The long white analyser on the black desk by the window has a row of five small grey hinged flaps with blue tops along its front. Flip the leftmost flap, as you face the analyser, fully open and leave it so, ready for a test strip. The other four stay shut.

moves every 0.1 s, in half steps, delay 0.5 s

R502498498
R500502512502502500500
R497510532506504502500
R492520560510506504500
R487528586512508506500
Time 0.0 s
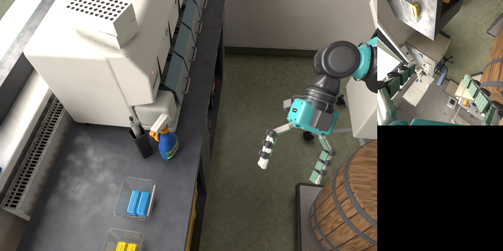C557 R539654312461561431590539483116

R485534602516510507500
R485536606518512507485
R485536606518512507500
R485536606518512505473
R485536606518512505500
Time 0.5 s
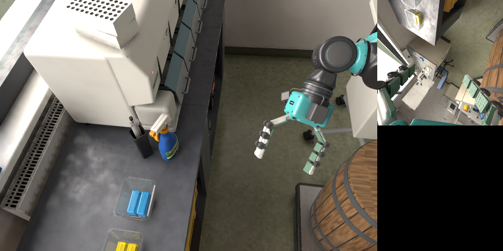C557 R537658324456564437589543482116

R483536603518512507466
R483538603518512507500
R481538605518512507479
R481538605518512507500
R479540603518512505481
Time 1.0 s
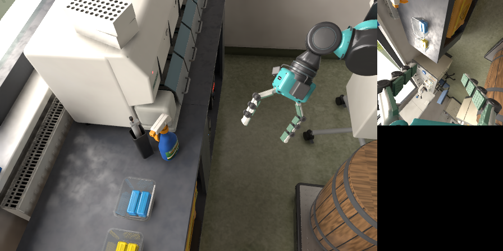C557 R533669354447569452584551480098

R477542601518512505500
R475542601518512507481
R475542599518512507500
R471544599518512507480
R467546597518512507500
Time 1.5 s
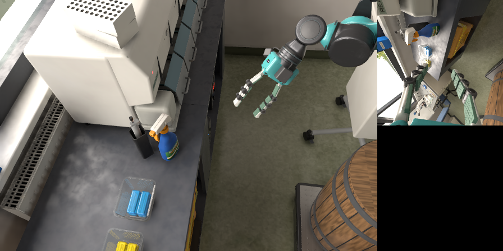C557 R527680382438572468578559480058

R465548595518512507487
R461550589518512507500
R457552587518512507500
R451556580518512505500
R444558572518512505500
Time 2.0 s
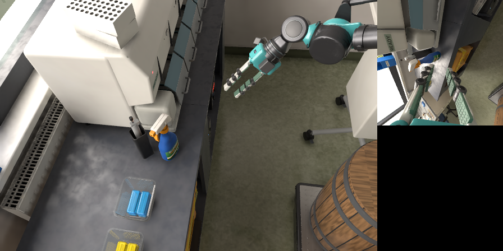C557 R519693410431571486572567482026

R442556556516512507500
R445550540514510506500
R455538525512508504500
R468524511508506502500
R484512501
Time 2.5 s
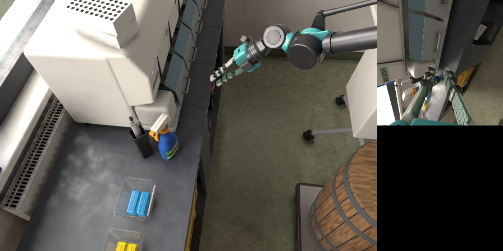C557 R506708433427568504567573486020

hold
R500496498
hold
hold
hold
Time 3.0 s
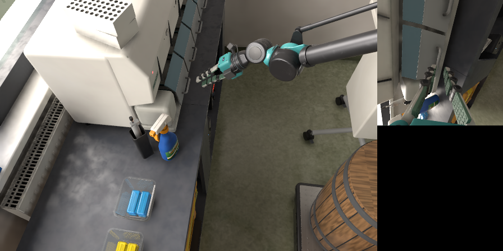C557 R496719440425564514563576488021

hold
R504494498
hold
R502494498
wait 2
R482508507
R461520515
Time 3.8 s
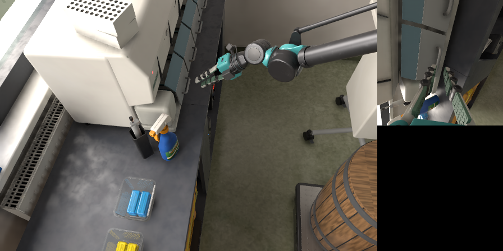C557 R496718440425564514563576488020

R453526516
R456526515
R464522511
R476518505
R488510500
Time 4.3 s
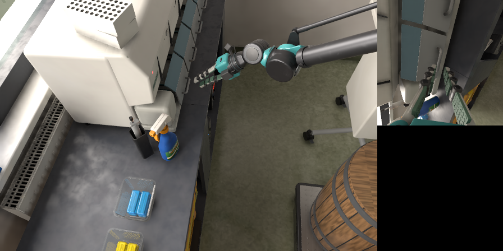C557 R491721441425565514563576488021

R494502498
hold
hold
R502496500500500500479
hold
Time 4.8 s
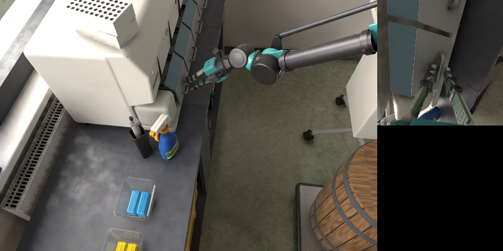C557 R482727444425565514563576488020

R500498498
R500498498
hold
hold
hold
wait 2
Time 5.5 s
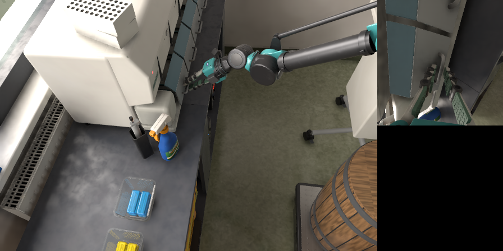C557 R482727444425565514563576488016

hold
R510488496500500498500
R518482495500500496500
R528470493498502494500
R534460493498502492500
R534452493498502490500
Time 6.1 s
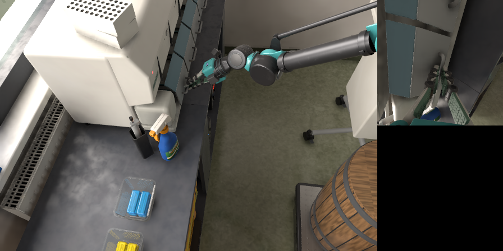C557 R482727444425565514563576488007

R532448493498502490500
R526444493498502490500
R522440495498502490500
R516438497498500490500
R510438496498500492500
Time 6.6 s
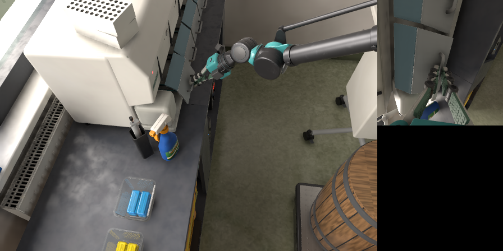C557 R489720443431571513570570487007

R502438498498500492500
R496436500498500490500
R490438502500500490500
R484440501500500492500
R476442503498500492500
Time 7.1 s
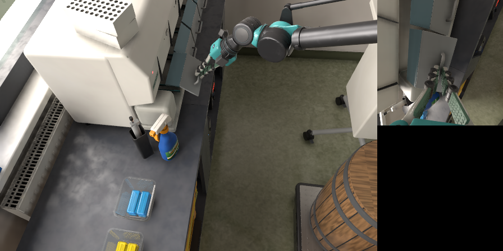C557 R495705442441580511578560485007

R472446505498500492500
R470454505498498494500
R472462505498498494500
R474470503500498496500
R478476503500498498500
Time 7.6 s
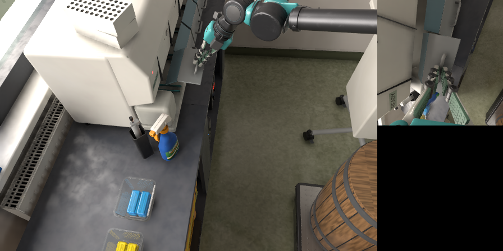C557 R493689442452587510585549483007

R484484501500498498500
R488490502
hold
hold
R502496498500500500500
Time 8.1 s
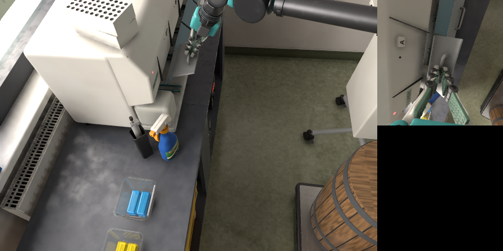C557 R486680443459591508589542483007

hold
hold
hold
R500496498500500500510
R500496498500500500508
hold
